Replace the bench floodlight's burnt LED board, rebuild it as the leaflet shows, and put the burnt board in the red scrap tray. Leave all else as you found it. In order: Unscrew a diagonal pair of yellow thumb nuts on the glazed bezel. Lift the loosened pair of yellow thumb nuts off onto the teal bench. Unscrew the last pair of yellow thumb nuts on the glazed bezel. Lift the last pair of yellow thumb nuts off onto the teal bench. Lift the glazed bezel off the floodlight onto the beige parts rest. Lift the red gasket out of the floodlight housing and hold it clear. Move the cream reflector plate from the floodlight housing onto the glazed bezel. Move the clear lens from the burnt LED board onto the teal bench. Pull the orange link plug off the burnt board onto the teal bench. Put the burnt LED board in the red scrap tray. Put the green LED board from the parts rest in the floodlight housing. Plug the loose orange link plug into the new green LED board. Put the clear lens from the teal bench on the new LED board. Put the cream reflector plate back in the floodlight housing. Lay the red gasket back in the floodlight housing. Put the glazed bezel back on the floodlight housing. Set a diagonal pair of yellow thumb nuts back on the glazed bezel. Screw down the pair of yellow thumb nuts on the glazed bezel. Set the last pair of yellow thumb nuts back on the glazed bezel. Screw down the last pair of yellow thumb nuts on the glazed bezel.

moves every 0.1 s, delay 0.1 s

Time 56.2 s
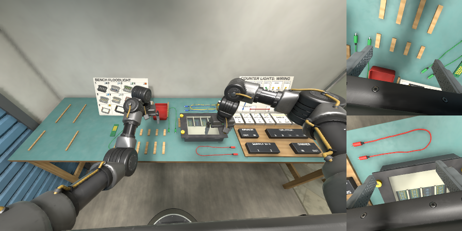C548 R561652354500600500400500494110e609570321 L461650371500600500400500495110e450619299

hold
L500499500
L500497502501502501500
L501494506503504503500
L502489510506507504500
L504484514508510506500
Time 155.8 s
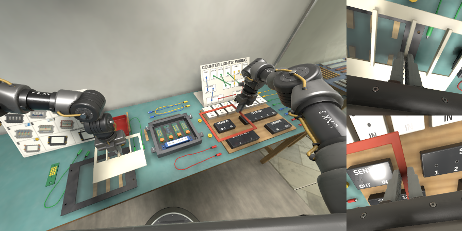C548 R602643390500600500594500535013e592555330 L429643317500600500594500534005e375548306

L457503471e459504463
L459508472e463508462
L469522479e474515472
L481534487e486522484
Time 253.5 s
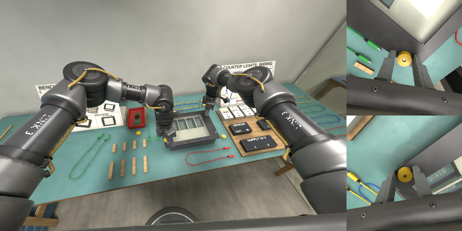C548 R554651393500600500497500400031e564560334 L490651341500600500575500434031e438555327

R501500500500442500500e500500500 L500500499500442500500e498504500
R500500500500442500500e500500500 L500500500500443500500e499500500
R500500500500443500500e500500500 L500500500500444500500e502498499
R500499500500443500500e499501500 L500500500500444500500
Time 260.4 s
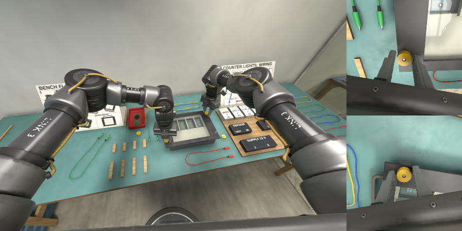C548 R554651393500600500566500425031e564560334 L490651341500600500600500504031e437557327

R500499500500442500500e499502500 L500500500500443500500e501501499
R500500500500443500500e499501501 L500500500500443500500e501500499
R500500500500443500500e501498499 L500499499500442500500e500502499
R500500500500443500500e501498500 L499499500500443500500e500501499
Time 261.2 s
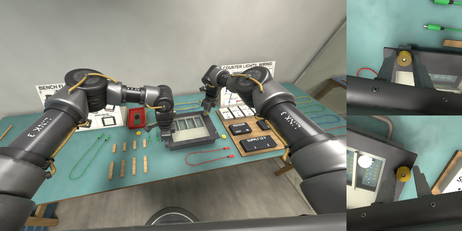C548 R554651393501600500556500583031e564560334 L490651341500600500471500596031e436558327

R500499500500442500500e501500500 L500500500499442500500
R500499500500443500500 L500499500500443500500
R500500499500447500489 L500500499500447500489e496508499
R500500499499467500500 L500500500500467500500
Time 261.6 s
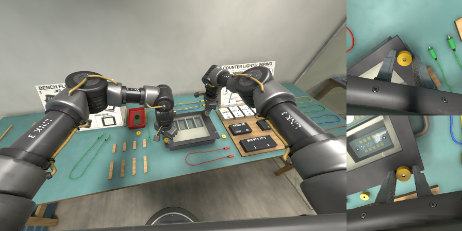C548 R554651393500600500474500596031e565557334 L490651341500600500409500541031e436560327

R500500499499488500500 L500500500500488500500
hold
hold
R500500500500501500496
R500500500500505500500 L500500499500504500496
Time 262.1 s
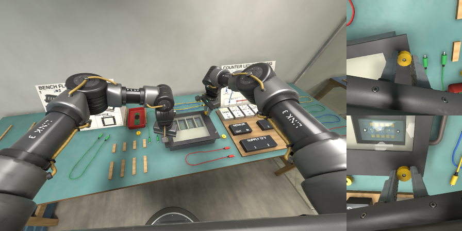C548 R554651393500600500455500589024e565556334 L490651341500600500402500522023e436560327

R500500500500525500500 L500500499500525500500e501491500
R500500500501547500500 L500500500500547500500
R500500500501557500500 L500500500500558500500
R500500500500559500500 L500500500500560500500e506484501
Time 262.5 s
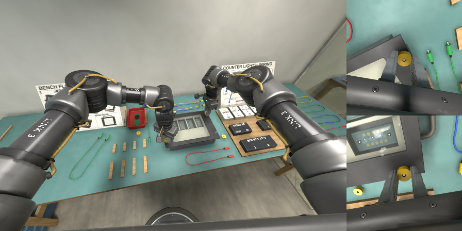C548 R554652392500600500501500600024e564560334 L490651341500600500423500564023e437556327

R500500501500560500500 L500500500500559500500
R500500501500560500500 L500500500500559500500
R500500501501559500500e493507499 L500500500500560500500
R500500501501559500500e503500500 L500500500500560500500
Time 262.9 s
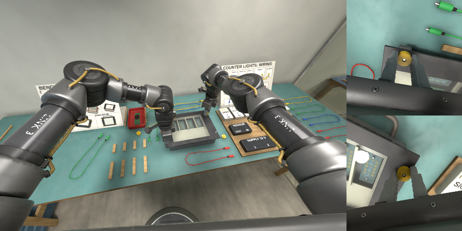C548 R554651392500600499579500562024e559566333 L490651341500600500502500600023e440550327

R501500501500560500500e502499500 L500500500500560500500e510483499
R501500501500559500500e500500500 L500500500500559500500
R501500501500559500500e501500500 L500500500500559500500
R501500501500559500500e500500500 L500500500500559500500e505493499
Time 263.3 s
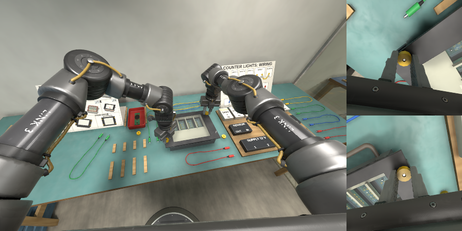C548 R553651392500600499597500478024e559565333 L490651341500600499579500561023e444543326

R501500501500560499500e500499500 L500500500501560500500e500500501
R501500501500559499500e502499500 L500500500501559500500e500501501
R501500501500560499500e501499500 L500500500500560500500e500500501
R502500501500560499500e501499499 L500500500500560500500e500500501
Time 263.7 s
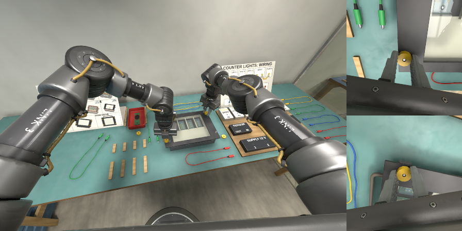C548 R553651393499600500543500410023e560565333 L490651341500600500597500476023e445543326

R502500500500560500500e500501500 L500500500500560500500e501499499
R502500500500560500500e501501500 L500500500500560500500e501499499
R502500500500560499500e500500500 L500500500500560500500e499502500
R502500500500560499500e500500500 L500500500500560500500e499502500
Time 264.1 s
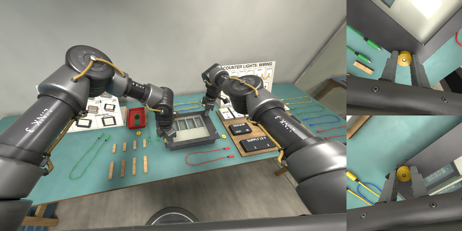C548 R553652393499600500457500410023e560565333 L490651341500600500542500409023e444543326

R502500500500560500500e501500501 L500500500500560500500e500500499
R501500500500559500500e501499500 L500500500500559500500e500500500
R501500500500559500500e501499500 L500500500500560500500e501499500
R501500499500555500514e500501500 L500500500500556500514e499501499
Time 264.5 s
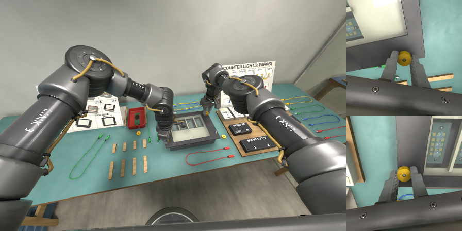C548 R553652393500600500405500467023e560566333 L490652341500600500466500406023e445543326

R501500499500535500508e499502501 L500500500500534500508
L500500500500512500500
hold
R500499500500496500500 L501500499500496500500
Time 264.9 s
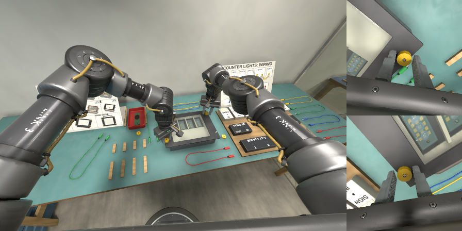C548 R554652392500600500402500520031e560566333 L490651341500600500422500437031e444543326

R500499501500475500500 L500500499500475500500
R499500501500452500500 L499500500500453500500
R499500500500443500500e514485502 L500500500500443500500
R500499499500441500500 L500500500500440500500
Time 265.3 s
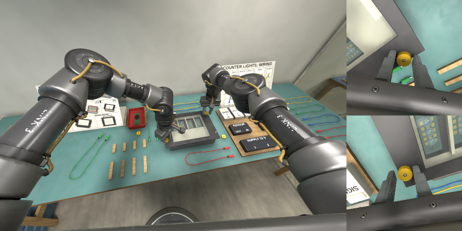C548 R554652393500600500401500484031e561564333 L490651341500600500449500414031e442545326

R501500498500440500500e507492501 L500500500500440500500
R500500499500441500500e501499500 L500500500500441500500
R500500500500441500500e500500499 L500500499500441500500
R499500501500441500500e498500500 L500500500500441500500
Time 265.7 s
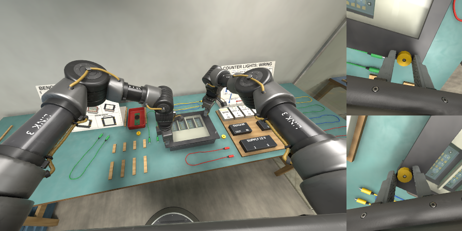C548 R554652392500600500451500413031e565560334 L490652341500600500536500407031e439552327

R500499500500441500500e498500500 L500500500500441501500e496510501
R500499500500441500500e498500501 L500500499500441501500e501504499
R501500500500440500500e499500500 L500500500500440500500e501501499
R500500500500440500500e499499500 L500500500500440500500e500501499
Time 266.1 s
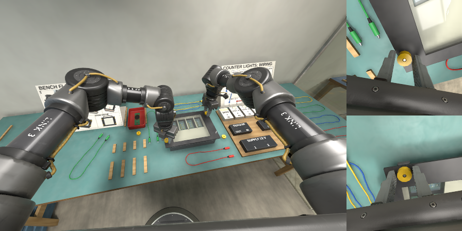C548 R554652393500600499547500412031e564560334 L490651341500600500598500480031e437557327

R499500500501441500500e501501501 L500500500500440500500e499499501
R499500500501441500500e502500500 L500500500500441500500e499500501
R501500499500440500500e501500499 L500499500500440500500e500499501
R501499499500441500500e500501500 L500499500500441500500
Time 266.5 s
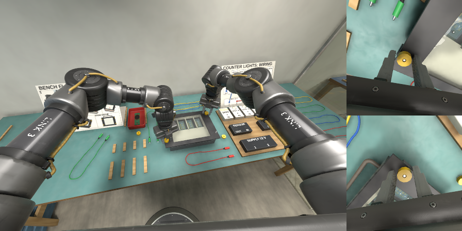C548 R554652393500600500598500482031e564560334 L490652341500600500576500565031e437557327

R500500500500440500500 L500500499500441500500e501502501
R500500500500440500500e500499500 L500501499500440500500e500502501
R499500500500440500500e499501500 L500500500500440500500e501500500
R500500500500441500500e500500500 L500500500499441500500e500502500
